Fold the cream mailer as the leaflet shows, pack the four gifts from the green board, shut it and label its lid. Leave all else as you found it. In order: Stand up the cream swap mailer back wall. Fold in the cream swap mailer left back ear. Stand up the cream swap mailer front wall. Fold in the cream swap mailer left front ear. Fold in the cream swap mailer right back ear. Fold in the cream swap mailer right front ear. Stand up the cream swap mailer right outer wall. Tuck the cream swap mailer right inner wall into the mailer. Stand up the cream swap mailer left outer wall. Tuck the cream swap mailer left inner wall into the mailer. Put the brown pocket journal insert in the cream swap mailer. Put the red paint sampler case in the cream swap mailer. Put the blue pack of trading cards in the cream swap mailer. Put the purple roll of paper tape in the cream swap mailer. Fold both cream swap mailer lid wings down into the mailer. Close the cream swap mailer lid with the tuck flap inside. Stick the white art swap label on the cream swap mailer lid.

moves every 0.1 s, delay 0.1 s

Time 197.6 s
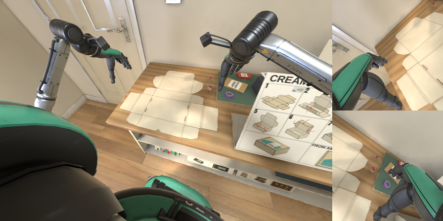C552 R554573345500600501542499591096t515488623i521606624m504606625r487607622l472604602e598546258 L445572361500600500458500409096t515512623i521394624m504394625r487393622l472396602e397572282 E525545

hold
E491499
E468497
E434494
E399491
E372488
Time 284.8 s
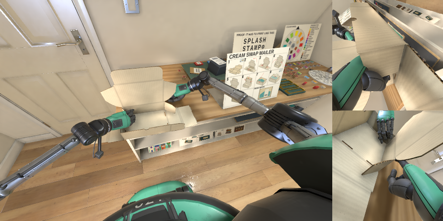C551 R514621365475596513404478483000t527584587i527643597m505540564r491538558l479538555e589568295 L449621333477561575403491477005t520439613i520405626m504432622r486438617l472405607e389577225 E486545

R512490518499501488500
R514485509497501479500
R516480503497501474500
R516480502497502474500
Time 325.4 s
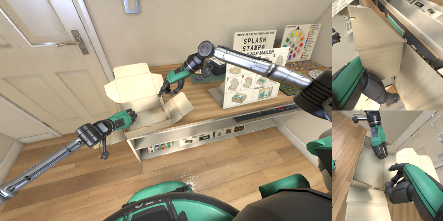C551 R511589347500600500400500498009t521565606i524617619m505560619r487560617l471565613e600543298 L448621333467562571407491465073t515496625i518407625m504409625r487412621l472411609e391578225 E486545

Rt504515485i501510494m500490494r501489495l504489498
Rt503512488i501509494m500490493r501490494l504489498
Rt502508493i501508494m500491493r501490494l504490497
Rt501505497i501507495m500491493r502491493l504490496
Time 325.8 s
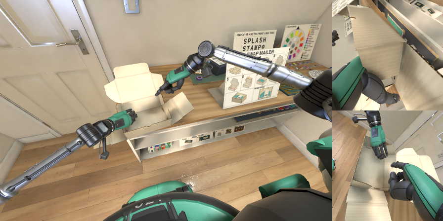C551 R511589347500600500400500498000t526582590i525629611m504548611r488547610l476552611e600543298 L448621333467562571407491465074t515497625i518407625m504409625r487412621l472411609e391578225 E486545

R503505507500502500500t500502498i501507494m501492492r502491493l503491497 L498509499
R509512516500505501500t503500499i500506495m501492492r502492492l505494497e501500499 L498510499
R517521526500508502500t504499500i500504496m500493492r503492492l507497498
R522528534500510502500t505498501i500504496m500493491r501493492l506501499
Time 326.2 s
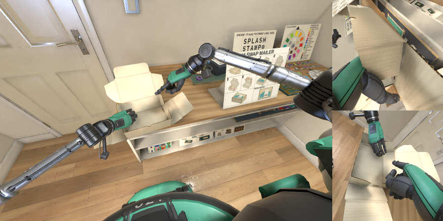C551 R515593353499600501400499504000t529584588i526636605m505538601r491536601l475543608e600543298 L448621333467562571407491465074t515497625i518407625m504409625r487412621l472411609e391578225 E486545

R525533538500511502500t504498501i501504496m500494491r500493491l506499499
R525533539501512502500t503500499i501504496m500494491r500494491l505499498
R525533539501512503500t500501499i501504496m500495491r500494491l504498498
R524534539501511503500t497501499i500504496m500495491r501495491
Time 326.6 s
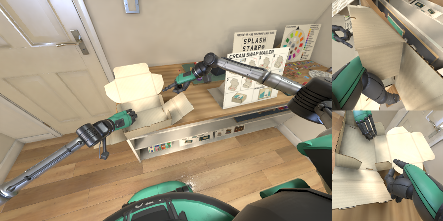C551 R525606368495600501402495520000t533583588i527640601m505530590r491528590l478541606e598549298 L448621333467562571407491465074t515497625i518407625m504409625r487412621l472411609e391578225 E486545

R517535540t496501499i500504495m500497492r501495491l503498498
R505537539501498501500m500499494r500497492l503498498
R493535533501492501500t498500500i500504496m500501496r500499494l503498498
R484526522501488501500t498500500i500504495m500501496r500500495l503498498
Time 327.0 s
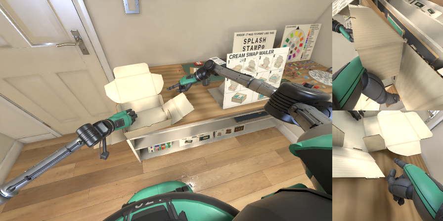C551 R528620383493600501402493520000t529584588i527643599m505528581r492524580l478538604e584556304 L448621333467562571407491465074t515497625i518408625m504409625r487412621l472411609e391578225 E486545

R480518515501487502500m500501496r500501496l503498497
R474510504501486503500i501500500m500501497r500501496l503498497
R467505492502485504500t499500500i500499501m500502497r500501496l504498497
R464504488504486505500m500502497r500501496l504499497
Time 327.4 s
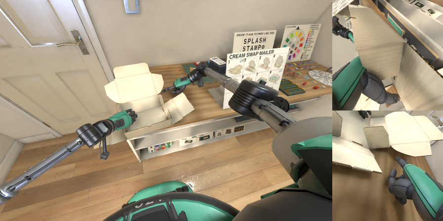C551 R518625384488599501401488501000t527584588i527645596m505529577r492525575l480535601e564558309 L448621333467562571407491465074t515497625i518407625m504409625r487412621l472411609e391578225 E486545

R466507492506490505500m500502497r500501496l504499497 L498510499
R474503494507491505500i500500499m500502497r500502497
R487492490507489506500i500501498m500502497r500502497l503499497e519502497
R500485484507488506500i501502497m500502497r500502497e536500494
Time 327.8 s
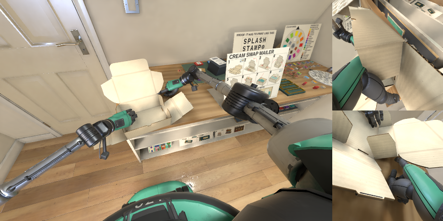C551 R508626380481598507403482484000t527584587i526642598m505532573r492527571l483532597e564560308 L448621333467562571407491465073t515497625i517410625m504409625r487412621l472411609e391578225 E486545

R507484479506489506500i502504495m500502497r499502497l502500498e543500490
R506489480504493504500i504505494m500502497r499502497l502500498
R503495489501496502500t500500499i505505494m500502497r499502497l502500498
Rt502498500i505504495m500502497r500502497l502500497
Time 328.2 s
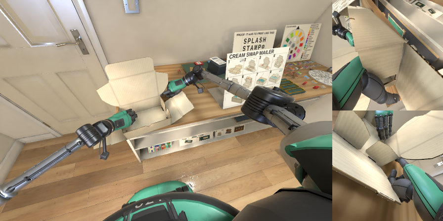C551 R510621374474596511406478473000t527584587i528645595m505535569r491530566l485531594e577561305 L448621333468562572407492465073t515497625i517409625m504409625r487412621l472411609e390578225 E486545

R497500500t501495503i505502497m500502498r500502497l502500497
Rt501493504i503500500m500503497r500502497l502500497
Rt500493504i500498502r500503498l502499497
Rt500496502i497497504m500503498r500503498l502499497
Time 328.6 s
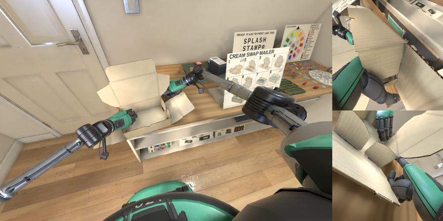C551 R510621374474596511406478473000t528577591i529643597m505538566r491533562l486530590e577561305 L448621333468562572407492465074t515497625i517408625m504409625r487412621l472411609e391578225 E486545

Rt501501497i495499501m500502498r500503498l502499497
Rt501503495i494500500r499503498l501500497
Ri496503495r499503498l501500497
Ri500503495l501500497 Lt502488500
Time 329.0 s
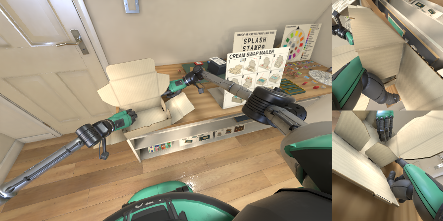C551 R510621374474596511406478472000t528578587i522642599m505540564r490537560l487530587e577561305 L448621333468562572407492465074t515497625i517408625m504409625r487412621l472411609e391578225 E486545

Lt502485500
Lt502486500
hold
hold
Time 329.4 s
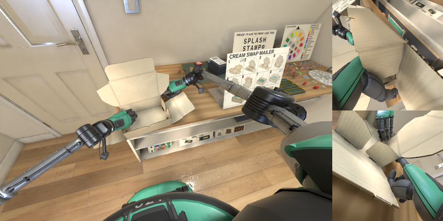C551 R510621374474596511406478472000t529579586i523643597m505540564r490538559l487530586e577561305 L448621333468562572407492465059t517482625i517408625m504409625r487412621l472411609e391578225 E486545

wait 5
Lm500509500r500509500
Lm499506501r497506502
Lm499511499r497511499
Lm500511498r498511499
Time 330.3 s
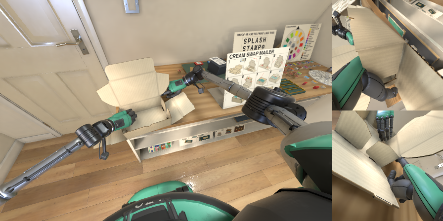C551 R510621374474596511406478472000t529579586i523643597m505540564r490538559l487530586e577561305 L448621333468562572407492465056t517482625i517408625m504415626r486418622l472411609e391578225 E486545

Lm501511498r500511498
Lm501510497r501510498
Lm500510497r501510497
Lm500510496r501510497
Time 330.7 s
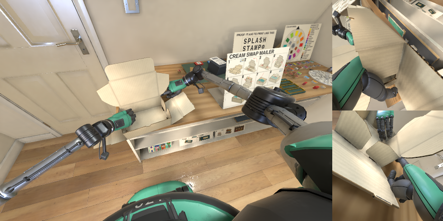C551 R510621374474596511406478472000t529579586i523643597m505540564r490538559l487530586e577561305 L448621333468562572407492465048t517482625i517408625m504430622r486433619l472411609e391578225 E486545

Lm500510496r501510497
Lm501509496r501509496
hold
hold
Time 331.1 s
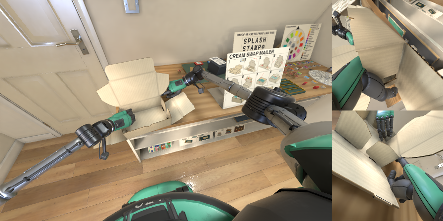C551 R510621374474596511406478472000t529579586i523643597m505540564r490538559l487530586e577561305 L448621333468562572407492465043t517482625i517408625m504440618r487443616l472411609e391578225 E486545

hold
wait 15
L497510500498499505500
L497508500497499506500
hold
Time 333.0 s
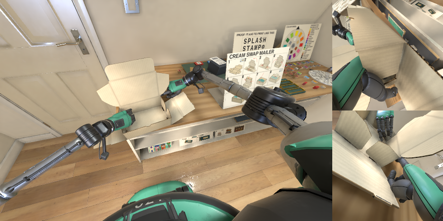C551 R510621374474596511406478472000t529579586i523643597m505540564r490538559l487530586e577561305 L448621333467562571407490465042t517482625i516408625m505442617r487445614l472411609e391578226 E486545

Lm500508495r501508495
Ri504499502l499499497 Lt501496500
Rt499500500i507496505 Lt501493499m500508494r501508495
Ri509496505l499499496 Lt501492499m500508494r501508494
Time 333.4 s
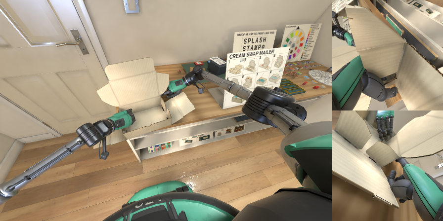C551 R510621374474596511406478472000t528579586i526641599m505540564r490538559l485529584e577561305 L448621333466562571407489465035t518479625i516408625m505449612r488452610l471411609e391578226 E486545

Rt499501499i509497503l499499496 Lt500495499m500507494r501507494
Ri506502498l499498496 Lt500499499m500507493r502507494
Ri501508491l499498496 Lt499501500i504498500m499506493r502506494
Ri494509490l499499496 L497508500
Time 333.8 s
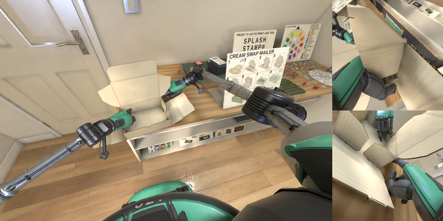C551 R510621374474596511406478473000t528580586i533638602m505540564r490538559l483528581e577561305 L448621333466562571407489465027t518475623i517407625m505458605r490460603l471411609e391578226 E486545

Ri491506493l500499496
Ri491504494l500500496 L500500501500500500500i503499500m501505493r500506493
R500500501i492503494l500500496 Lm501505493r500505494
Ri497502497 Lt500498500m501505493
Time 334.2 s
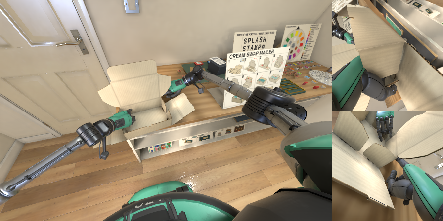C551 R510621373474596511406478473000t528580586i521646593m505540564r490538559l482527575e577560305 L449620333467562571407490466026t517477624i519407625m505464596r490464598l472411609e391578225 E486545

Ri503499502l501501497 Lt501497500m501503494r500502498
Ri509496507l501501497 Lm501502495r500501499
Ri509495507l501501497 Li501500500m501501495r500501500
R499500499i509492509l500501497 L497504499499499501500
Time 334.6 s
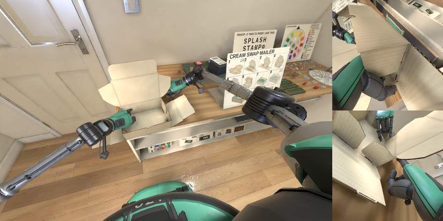C551 R510621374474596511406478473000t528580586i526645596m505540564r490538559l482527572e577560305 L449620333466562571407489466025t517477624i519407625m506467590r490464598l472411609e391578226 E486545

Ri508496504l500501497 L495508498499499502500
Ri504500499l500501497 L494510498499499502500m500499498
R499500500i498504495l500501496
Ri491505495 Lt501498500i503502501
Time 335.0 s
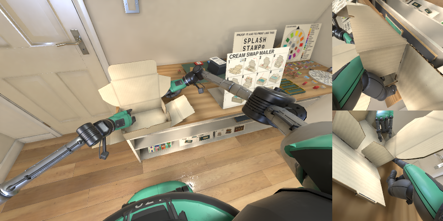C551 R509621373474596511406478473000t528580586i534640601m505540564r490538559l481529569e577561305 L448621333466561571407488466025t517477624i518406624m506467587r490464598l472411609e391578226 E486545

Ri493505495l500501497
Ri497504495l500501497
Ri501503496l500501497 L496509500499499502500
Ri502503495l500501497 L497510500498500502500
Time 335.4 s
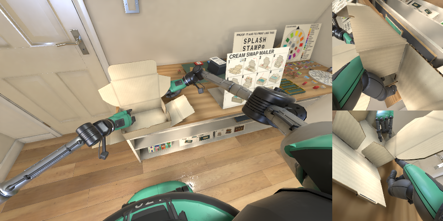C551 R509621373474596511406478473000t528580586i526644597m505540564r490538559l480530565e577561305 L448621333466562571407488466026t517477624i517406625m506467586r490464598l472411609e391578226 E486545

R500500500i503503495l500502497 L498511500
R501500498500501500500l500502497 L498511499498500502500
R502500495i502499501l500502497 L497511499
R502500494500501500500i500495506l500502497
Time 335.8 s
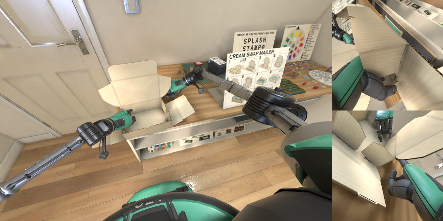C551 R510621373474596511406478474000t528580586i528647592m505540564r490538559l480532561e579561304 L449621333467563571406488467025t518477624i516407625m506467586r490465597l472411609e391578227 E486545

R502500494500501500500i499494508
R503501494500502500500l500502498
R503501494i501496505l500502498 Li503500501
Ri502499502l500502498
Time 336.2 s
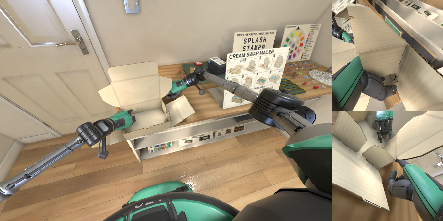C551 R511620370474596511405478476000t528580586i525641599m505540564r490538559l479534558e583561303 L449621333467563571406488467025t518477624i516407625m506467586r490465597l472411609e391578227 E486545

Ri504501499l500502498
Ri505504495l500502498
Ri506503496l499502498
hold
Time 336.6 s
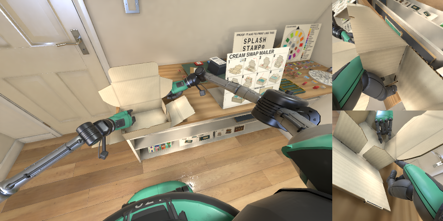C551 R511620370474596511405477477000t528580586i526641600m505540564r490538559l479536556e584561302 L449621333468563571406488468025t518477624i515408625m506467586r490465597l472411609e390577227 E486545

Ri505503496l500501499
Ri503503495
Ri501503495 Lt500489500m500500496r501505493
Ri499504495 Lt499492502
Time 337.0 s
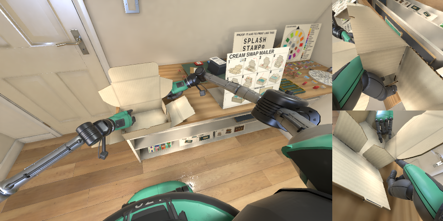C551 R511620370474596511405478477000t528580586i529644597m505540564r490538559l478538555e584561302 L449621332468563571406488468025t518477624i515408625m506467586r490465597l472411609e390577227 E486545

Ri497504495 Lt499493501i503500500
Ri497504495
Ri498503495 Lr501505495
Ri501503495
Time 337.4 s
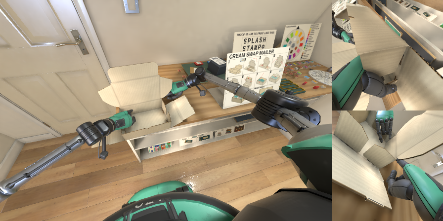C551 R511621370474596511405478476000t528580586i524646594m505540564r490538559l478538555e584561302 L449621332467563570406487468023t517475626i514409625m506466583r490464597l472411609e390577227 E486545

Ri505503495
Ri508503495
Ri510503495
Ri509503495
hold
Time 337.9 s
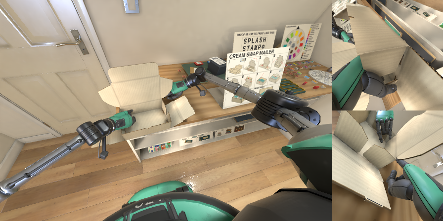C551 R511621370475596511405478476000t528580586i531647592m505540564r490538559l478538555e584561302 L449621332468563570406487468023t517475626i514409625m506466583r490463597l472411609e390577227 E486545

Ri502503495
Ri497503496
R499500500i492503496
R502499509500500500500i490501498 L495510501
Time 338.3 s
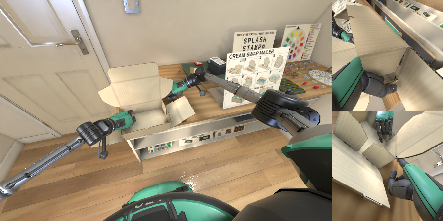C551 R511621370475596511405478476000t528580586i528650588m505540564r490538559l478538555e584561302 L449621332467563570406487468023t517475626i514409625m506466583r490463597l472411609e390577227 E486545

R507497519499501499500i491498502
R520492518497507495500i496495507 L495511500
R534487509494513489500i503493509
R546483501491518485500i506495507 L495511500
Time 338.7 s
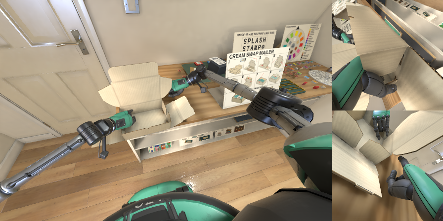C551 R517618375479597510403481483000t528580586i520647592m505540564r490538559l478538555e584558303 L449621332467563570406487468022t517475626i514409625m506466583r490464596l472411609e391577227 E486545

R549481497490520484500e534474490
R542480485492520487500i503500501e541474482
R531478470495518492500e548476471
R523479457497516496500i501500500e549479463
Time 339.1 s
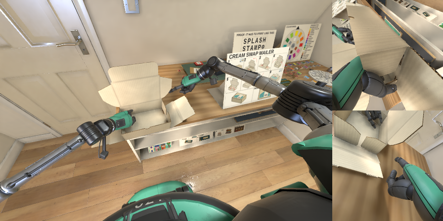C551 R537610368501600501401501513000t528580586i526644597m505540564r490538559l478538555e601548296 L449622333468563570406487468022t517475626i514409625m506466583r490464596l472411609e390577227 E486545

R519480453498515497500i500501499e545479458
R516488450499512499500i500502497e538481457
R514498448499508500500i501504495
R514506447499505501500
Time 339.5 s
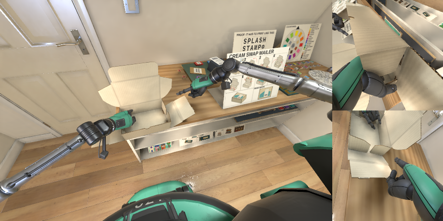C551 R544604351503600500404503530000t528580586i526644597m505540564r490538559l478538555e617540279 L449622333467563570406487468022t517475626i514409625m506466583r490464596l472411609e390577227 E486545

R514509447499504501500
R515510448499504501500i500500499
R514511448499503501500
R512515452500503502500i500498502
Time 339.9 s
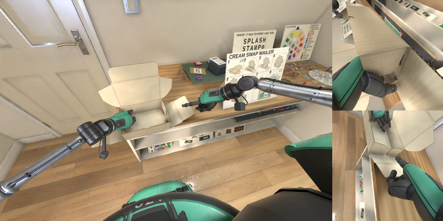C551 R551608326501600500407501536000t528580586i527645594m505540564r490538559l478538555e625532261 L449622333467563570406487468022t517475626i514409625m506466583r490464596l472411609e390577227 E486545

R509521459500504503500i500498503
R504529472500505503500e503495484
R498535486501504503500
R493537496502504504500
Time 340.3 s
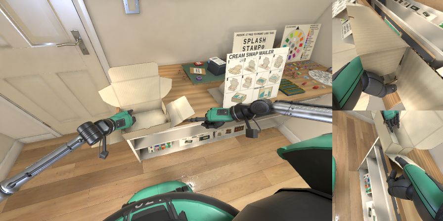C551 R553617314498600501409498541000t528580586i527644597m505540564r490538559l478538555e627529254 L449622333467563570406487468022t517475626i514409625m506466583r490464596l472411609e390577228 E486545

R492537500501504503500
R490528506501503503500
R487516512501501502500
R490506512
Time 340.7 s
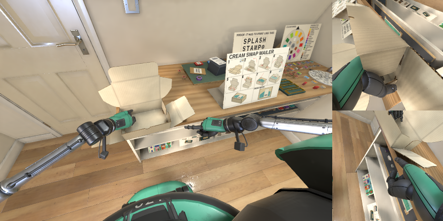C551 R550630315493600503411492545000t528580586i527643597m505540564r490538559l478538555e625534261 L449622333467563570406487468022t517475626i514409625m506466583r490464596l472411609e390577227 E486545

R495502507
hold
hold
hold
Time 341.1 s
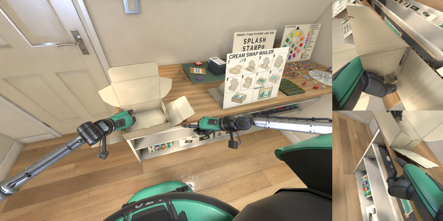C551 R548631317493600504411492545000t528580586i527643597m505540564r490538559l478538555e625535262 L449622333467563570406487468022t517475626i514409625m506466583r490464596l472411609e390577227 E486545

hold
R496499511500499500500
R492497522500497501500
R488490527500492501500
R486483526500486501500
